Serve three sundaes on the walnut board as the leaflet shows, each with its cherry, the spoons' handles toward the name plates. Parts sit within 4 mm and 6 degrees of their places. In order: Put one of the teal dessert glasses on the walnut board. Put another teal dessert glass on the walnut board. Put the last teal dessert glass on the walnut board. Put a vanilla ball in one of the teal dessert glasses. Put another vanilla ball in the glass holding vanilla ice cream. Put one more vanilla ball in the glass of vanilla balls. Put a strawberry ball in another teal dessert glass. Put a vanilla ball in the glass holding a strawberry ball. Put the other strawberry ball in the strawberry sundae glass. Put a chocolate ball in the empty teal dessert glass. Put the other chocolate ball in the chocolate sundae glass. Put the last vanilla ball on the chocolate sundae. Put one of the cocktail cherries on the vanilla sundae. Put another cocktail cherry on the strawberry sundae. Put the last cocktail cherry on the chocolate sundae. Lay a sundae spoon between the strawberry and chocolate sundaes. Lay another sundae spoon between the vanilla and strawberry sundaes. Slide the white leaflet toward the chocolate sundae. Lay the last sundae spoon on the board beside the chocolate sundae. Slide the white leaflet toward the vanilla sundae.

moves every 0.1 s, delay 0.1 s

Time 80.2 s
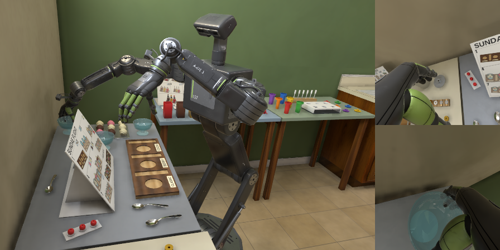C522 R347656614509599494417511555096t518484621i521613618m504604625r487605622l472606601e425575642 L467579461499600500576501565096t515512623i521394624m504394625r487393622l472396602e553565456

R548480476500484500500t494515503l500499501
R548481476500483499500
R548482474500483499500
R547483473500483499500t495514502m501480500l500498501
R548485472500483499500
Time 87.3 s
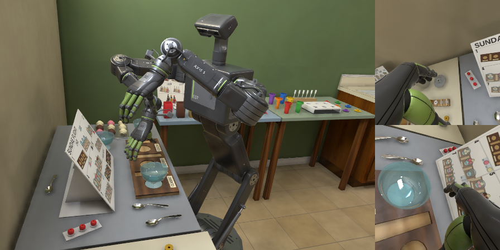C522 R462651535507599510454512412096t515466608i521627609m504628610r487629607l470622587e422571605 L467579461499600500576501565096t515512623i521394624m504394625r487393622l472396602e552565456

R467499551500507500500e507503573
R466500551501508501500e514510575
R465500551501508501500e523515576
R463500549500507500500
R461500548500508500500
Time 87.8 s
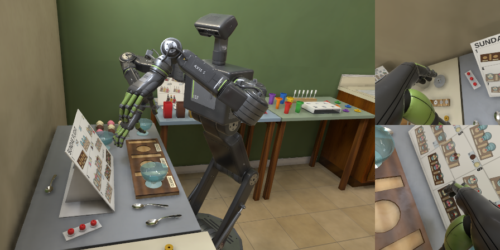C522 R443651562508599508442511419096t515466608i521627609m504628610r487629607l470622587e426574645 L467579461499600500576501565096t515512623i521394624m504394625r487393622l472396602e552565456

R460499546500508501500
R460500544500508501500
R458501542500508500500
R455503536501509500500
R453505527501509501500
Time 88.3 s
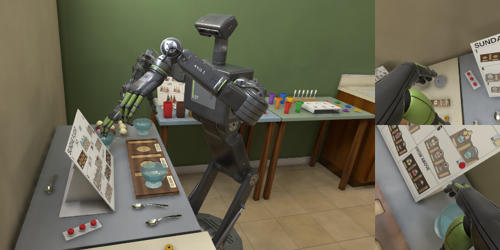C522 R421652586509599506431511429096t515466608i521627609m504628610r487629607l470622587e445577673 L467579461499600500576501565096t515512623i521394624m504394625r487393622l472396602e552565456

R459507511500507501500
R469507497500505501500
R483504494
hold
hold
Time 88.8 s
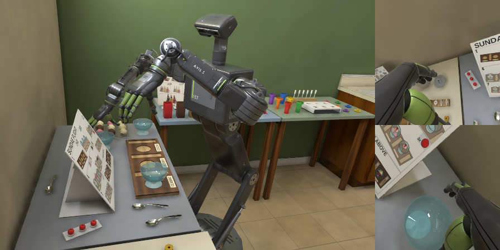C522 R402656590509599506423511437096t515466608i521627609m504628610r487629607l470622587e443577670 L467580461499600500576501565096t515512623i521394624m504394625r487393622l472396602e552566456

hold
hold
hold
R501499499
R501499498
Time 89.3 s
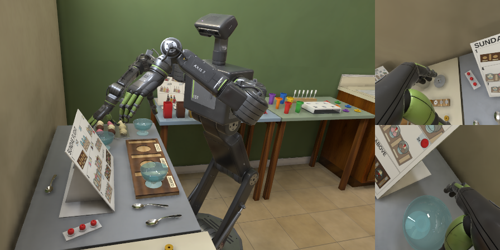C522 R402656591509599506423511437096t515466608i521627609m504628610r487629607l470622587e443577670 L467579461499600500576501565096t515512623i521394624m504394625r487393622l472396602e552565456

hold
hold
hold
R503512500t500498498i500503498m500502498r500502498l499503496
R504524500501501501500
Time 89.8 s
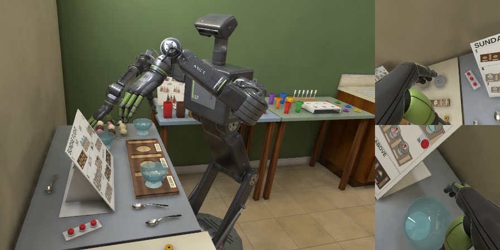C522 R402656590509599506423510437096t515466608i521627609m504628610r487629606l470622587e442577670 L467579461499600500576501565096t515512623i521394624m504394625r487393622l472396602e552565456

R504525500
R502518500
R502509500
hold
hold
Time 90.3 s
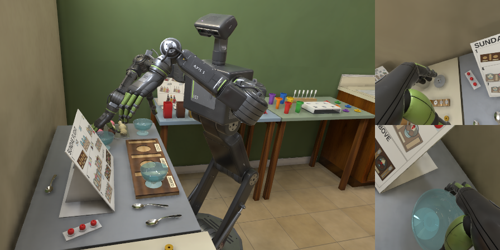C522 R403667590508599507423511438096t515464606i521630607m504630608r487631605l470624585e439578666 L467580461499600500576501565096t515512623i521394624m504394625r487393622l472396602e552565456

hold
hold
hold
R500498499
hold
R501498500
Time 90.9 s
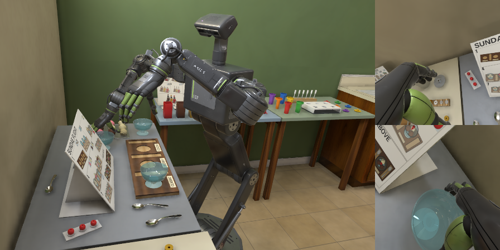C522 R403666590508599507423511438096t515464606i521630607m504630608r487631605l470624585e439578666 L467579461499600500576501565096t515512623i521394624m504394625r487393622l472396602e552565456

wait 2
Rt500507507i500486511m500488510r500488510l502489511
Rt500512510
Rt500511509i500485511m500487510r500488509l502488511
Rt500509505i500500499m500487508r500487508l500489508
Rt500505503m500487507r500488507l500485509
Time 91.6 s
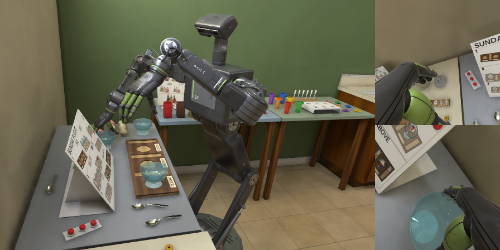C522 R402666590508599507423510437096t515474615i521618618m504618618r487619614l472611598e439578666 L467579461499600500576501565096t515512623i521394624m504394625r487393622l472396602e552565456

Rt500495497m500487504r500488505l500488507
Rt500490493m500488502r500488502l500491504
Rm500489501r500489501l500502499
Rt500502501i499498501m500499501r500504500l500508496
Rt500513507i499494503m500499500
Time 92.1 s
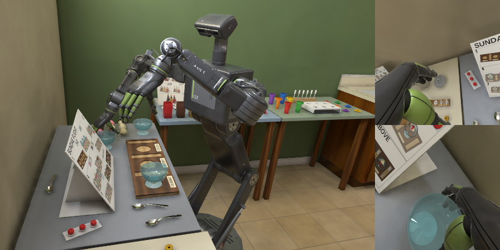C522 R402666590508599507423511438096t515468611i522621614m504600625r487599622l472596606e439578666 L467579461499600500576501565096t515512623i521394624m504394625r487393622l472396602e552565456

Rt500521510i499490504m500497500
Rt501518508
Ri500495502m500494500
Rt500513504i500495502m501489500r500498500l500499501
R501495499t498512503i500492503m501485500r500497500
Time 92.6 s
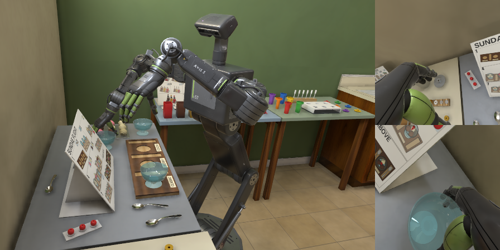C522 R403666590508599507423511438096t516482619i521612618m504603625r487607621l472604602e439578666 L467579461499600500576501565096t515512623i521394624m504394625r487393622l472396602e552565456

R501488499t497512503i500491504m501484501
R504477498499498500500l500501499
R509467495499496500500
R519464488500491501500
R532469480500485500500t497511502m501484500l500503498
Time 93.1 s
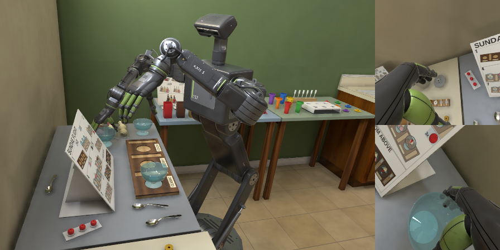C522 R404658589508599506424510435096t516483620i521612619m504603625r487604621l472603603e442577670 L467580461499600500576501565096t515512623i521394624m504394625r487393622l472396602e552565456

R540476474500481500500
R542481471500480500500
R544486471500480500500t497509502i499490504m501483501
R545491471500480500500e483496482
R545495471500479500500e481495477
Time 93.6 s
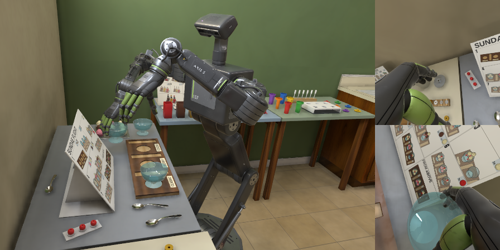C522 R424646577505599509449510414096t516483620i521613619m504603625r487604621l472606601e440576668 L467579461499600500576501565096t515512623i521394624m504394625r487393622l472396602e552565456

R546497471500479499500t496509501e479495471
R546501471500480499500e478497466
R545504471500480500500e477498460
R545506471500480500500e477500454
R544508472500480500500e479502451
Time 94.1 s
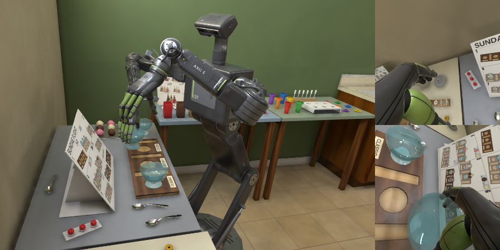C522 R447647562501599511485511402096t515483620i521611620m504602626r487604621l472606601e429574651 L467580461499600500576501565096t515512623i521394624m504394625r487393622l472396602e552566456

R540508475499482500500m502482500e484503452
R533508479499485500500
R523505486499490499500
R511502494500495499500
hold
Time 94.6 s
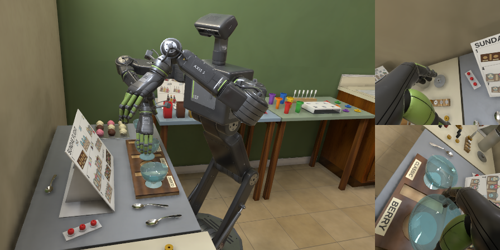C522 R466651550498599511515511402096t515483620i521609620m504602626r487604621l472606601e422576629 L467580460499600500576501565096t515512623i521394624m504394625r487393622l472396602e552565456

hold
Rt498508502m501482500
hold
hold
R501499501t498509502i498495501
hold
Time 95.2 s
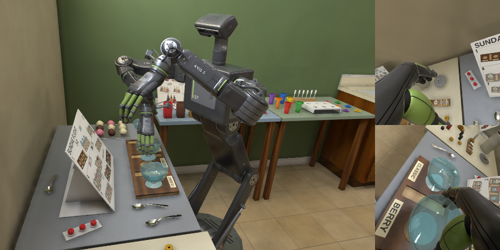C522 R467651550499599511516511402096t515482620i521609621m504602626r487604621l472606601e422576628 L467579460499600500576501565096t515512623i521394624m504394625r487393622l472396602e552565456

R501499501
hold
hold
R502507500500500502500
R502516500500500503500
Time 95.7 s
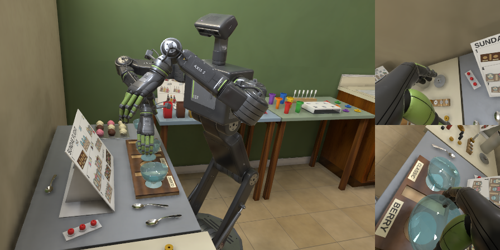C522 R467652550498599511516511402096t515482620i521608620m504602626r487604621l472606601e422576629 L467579461499600500576501565096t515512623i521394624m504394625r487393622l472396602e552565456

R502519500
R502517500500500502500
R502513500
R501508500
R501503500
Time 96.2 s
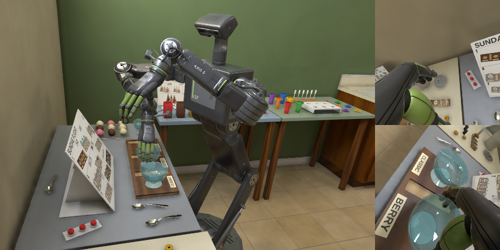C522 R467661549495599511515512402096t515482620i521608620m504602626r487604621l472606601e422583626 L467580460499600500576501565096t515512623i521394624m504394625r487393622l472396602e552565456

R501500501
hold
hold
Rt502507503i499496502m500487501
Rt499502501i500499501m500496501
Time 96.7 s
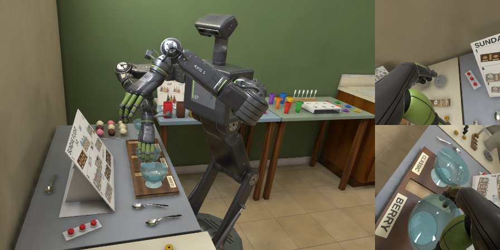C522 R467662549495599510515511402096t516482620i521608620m504602626r487604621l472606601e422584626 L467580460499600500576501565096t515512623i521394624m504394625r487393622l472396602e552565456

Rt499499499i500501499m500501500r500501500l500501499
R501501501500500500500t497498498i500503497m501504499r500504500l500503498
Rt501496497i500505496m501505498r500506498l500505496
Rt503488492i500516490m500523485r500522486l499513489
Rt500487489i500516490m500520487r500520486
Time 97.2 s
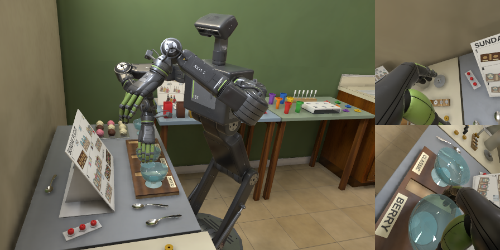C522 R467662549495599510515511402096t516477617i521613617m504607624r487610620l472610598e422584626 L467580461499600500576501565096t515512623i521394624m504394625r487393622l472396602e552565456

Rt498492494i500511494m500513491l498511490
Rt498498497m500506496r500505496l499505495
Rm500504497
Rt500500499r500501499
hold
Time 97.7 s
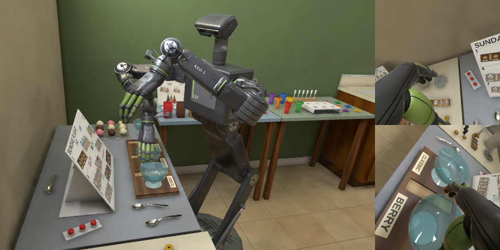C522 R467662549495599510515511402096t516466609i521627609m504628611r487628607l470623586e422584626 L467580461499600500576501565096t515512623i521394624m504394625r487393622l472396602e552565456

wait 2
R501491500
R500482501
R494473507500502500500
R485471514500505500500e504477527 Le500500500
R472481526500508500500e510482544
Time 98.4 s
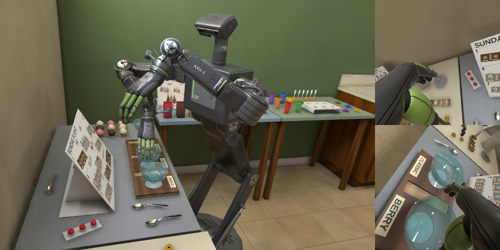C522 R466656550495599511515511402096t515466608i521627609m504628610r487629606l470623586e422580629 L467580460499600500576501565096t515512623i521394624m504394625r487393622l472396602e552565456

R461494536500511499500e518492558
R457500542500514499500e526499563
R459501544500514500500e531502559
R464502547500514500500e537504556
R469502550500514500500
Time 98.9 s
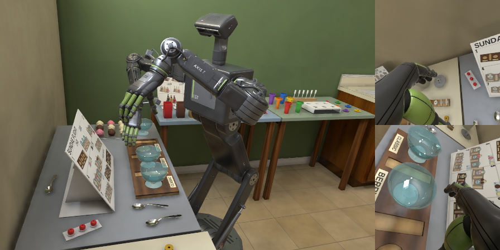C522 R446651568498599511494511401096t515466608i521627609m504628610r487629606l470623586e433576658 L467579461499600500576501565096t515512623i521394624m504394625r487393622l472396602e552565456

R475502554500514500500
R482502556500514500500e555510544
R489502559500514499500e561510540
R495502559500514499500e564508534
R502501560501514500500e566502527
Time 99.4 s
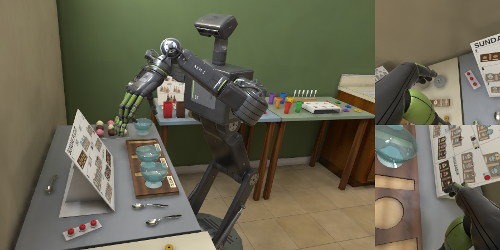C522 R433653597502600509469509406096t515466608i521627609m504628610r487629606l470623586e461580685 L467580461499600500576501565096t515512623i521394624m504394625r487393622l472396602e552565456

R508502560501514500500e567498520
R514501558501514500500e567495513
R518502557500514500500e566489507
R522502554500513500500e560479501 Le500499500
R524501551500513500500e545465496
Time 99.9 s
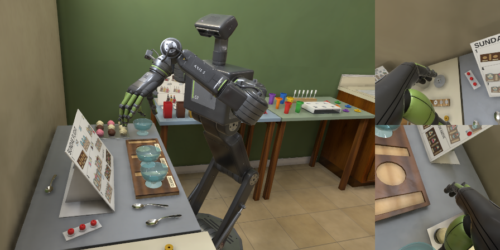C522 R437654628505600508445509417096t515466608i521627609m504628610r487629606l470623586e498578695 L467580461499600500576501565096t515512623i521394624m504394625r487393622l472396602e552566456

R521500543500511500500e529460494
R516500533501508500500e516466494
R509500518501504499500e505482496
Re501494499
R500499500500500500500
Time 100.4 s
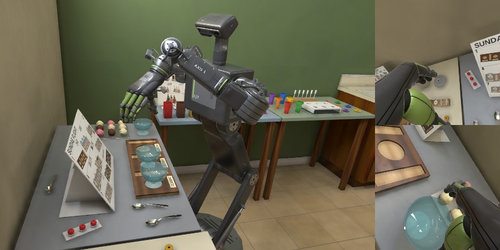C522 R446655648507600507432510427096t515466608i521627609m504628610r487629606l470623586e513562693 L467579461499600500576501565096t515512623i521394624m504394625r487393622l472396602e552565456

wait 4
R501499499
hold
hold
hold
R500508498t500498498i500503498m500502498r500502498l499502497e486495501
R500518497e474493502
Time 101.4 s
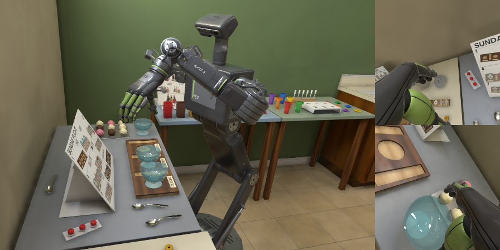C522 R446655648507600507432510428096t515466608i521627609m504628610r487629606l470623586e513562693 L467579461499600500576501565096t515512623i521394624m504394625r487393622l472396602e552565456

R500522498e470494502
R500520499e472497501
R501516500
R501510500
R501504500
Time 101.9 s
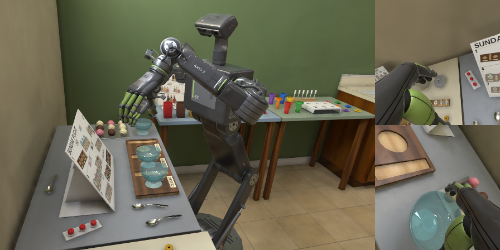C522 R446666648507600507432510427096t515464606i521630607m504630608r487631604l470623586e500560694 L467579461499600500576501565096t515512623i521394624m504394625r487393622l472396602e552565456

hold
hold
hold
Rt500504504i500492506m500494505r500494505l502494507
Rt500512510i500486511m500488510r500488510l502488511
Ri500487510m500488510r500488510l502488511
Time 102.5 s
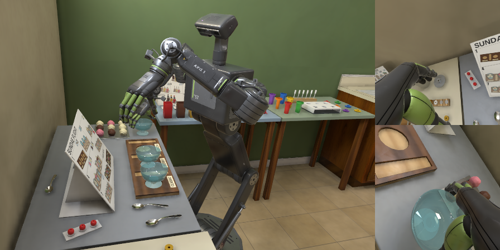C522 R446667648507600507432510428096t515464606i521630608m504630608r487631605l470623586e499561694 L467579461499600500576501565096t515512623i521394624m504394625r487393622l472396602e552565456

Rt500509507m500488509r500488509l500488509
Rt500506503i500503497m500488507r500488508l500487508
R502500500501500499500t500497499m500487506r500487506l500488507
Rt500491493m500488504r500487503l500497502
R501499500m500489502r500488501l500502499
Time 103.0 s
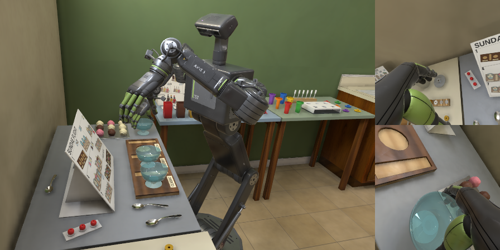C522 R446667648507600507432510428096t516476616i521621615m504609624r487609620l472600605e499561694 L467579461499600500576501565096t515512623i521394624m504394625r487393622l472396602e552565456

Rm500487501r500487500
R501499500t499500500i500499500m499500500r500506500l500506497
Rt500508505i500495502m500501500
Rt500516509i500491504m500499500
R501497500t500513507i500493503m500497500
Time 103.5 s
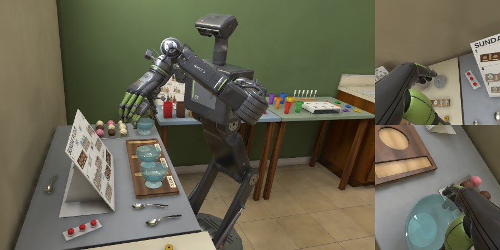C522 R446667648508599508432511428096t515469611i521621614m504600626r487604622l472603603e499561694 L467579461499600500576501565096t515512623i521394624m504394625r487393622l472396602e552565456

R500491499t500506504i500499501m500499500r500499500
R500483497t500500501i500503499m500499500
R502474490499495501500t499499499i500502500m500495500r500498501l499500500
R504470480499489500500t500504502i500498502m500496500r500498501l500499501e508488497
R506478468500482500500t500507503i500496503m500496500e495496499
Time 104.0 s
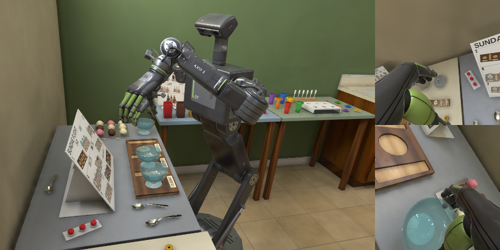C522 R446660646507599507434510426096t515476616i521617616m504599626r487605622l472603603e501557693 L467579461499600500576501565096t515512623i521394624m504394625r487393622l472396602e552565456

R507490460500478500500t500508504i500495503m500497500l500499500e479503501
R505497471500484500500t500507503i500495503m500497500l500502499
Rt500495499i500497503m500494500r500495499l500498501
Rt500503503i500493505m500490500r500490499l500495503
Ri500491505m500495500r500490499l500494503
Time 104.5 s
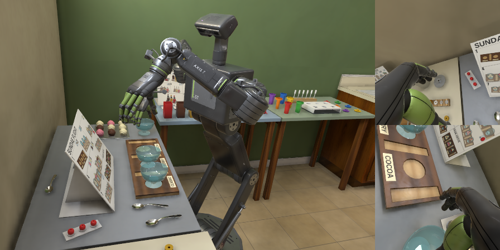C522 R448655633505599509456511411096t515484620i521611621m504593625r487602622l472603603e496556693 L467580461499600500576501565096t515512623i521394624m504394625r487393622l472396602e552565456

Rt500509504i500487504m500495500r500488500l500496502
Rt500514503i500489502m500498500r500494500l500492503
Ri500488500r500494500
Rt500513500i500491499l500492502
Rt500509499i500491499
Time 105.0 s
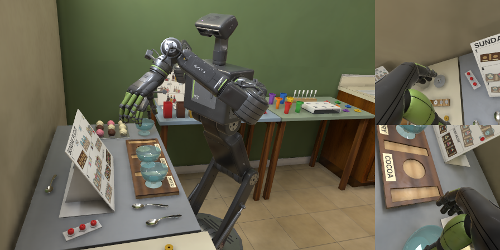C522 R448655633505599509455510411078t515497625i521594626m504585626r487588621l472592608e496556693 L467579461499600500576501565096t515512623i521394624m504394625r487393622l472396602e552565456

Rt500509500i500496500
Rt500504500i500496500m500498499
Rt501514500i500491500m500495499
R502499508500502500500t501507501i500497500m500501500r500504500l500504499
R502499524500507500500t500483499i500520496m500522496r500516498l499516494
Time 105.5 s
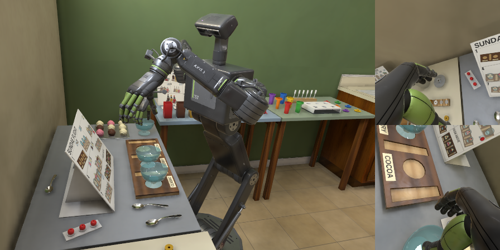C522 R448655633505599509455510411058t515510625i521583625m504583625r487586621l472587609e496556693 L467579461499600500576501565096t515512623i521394624m504394625r487393622l472396602e552565456

R502499535500510500500t498458490i500539489m500542488r500536489l498530483
R502500536500510500500t498455483i500539485m500541484r500537485l499528480
R502501527500508500500t498471484i500525488r500525487l499519484e521502499
R502500513500504500500t501486489i500514491m500510493r500511492e509499499
R500499503r500505496e502498500
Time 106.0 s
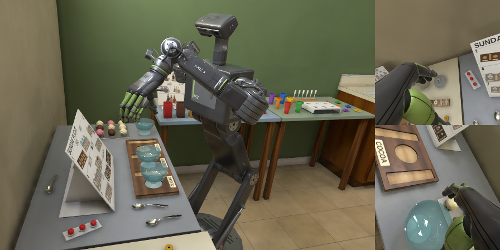C522 R449655648506599508443510419096t514470613i521623612m504627610r487626608l471619591e509557692 L467579461499600500576501565096t515512623i521394624m504394625r487393622l472396602e552565456

Rm500501499l499504495e499499500
hold
hold
R501508500e489498501
R500518500e478499502
